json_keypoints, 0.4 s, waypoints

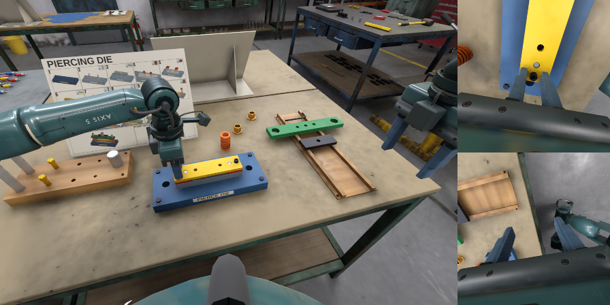R 388 -331 213, -1 -1 -100, -97 -26 1, 68. L 478 133 78, 0 0 -100, -97 -23 0, 24. Base. Head 0 43. Camera 112 0 482, 73 0 -68, 0 -100 0
{"right": {"points": [389.7, -330.1, 332.5, 430.5, -319.8, 211.9, 345.9, -342.6, 213.2]}, "left": {"points": [478.1, 132.8, 198.1, 456.9, 127.7, 78.1, 499.4, 137.9, 78.1]}, "base": [0.0, 0.0, 0.000], "head": [-0.001, 0.752]}

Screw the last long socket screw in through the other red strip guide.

{"right": {"points": [389.7, -330.0, 332.6, 430.6, -319.7, 212.0, 346.0, -342.6, 213.2]}, "left": {"points": [478.1, 132.7, 198.1, 468.5, 129.9, 78.1, 487.8, 135.4, 78.1]}, "base": [-0.1, 0.2, 0.000]}
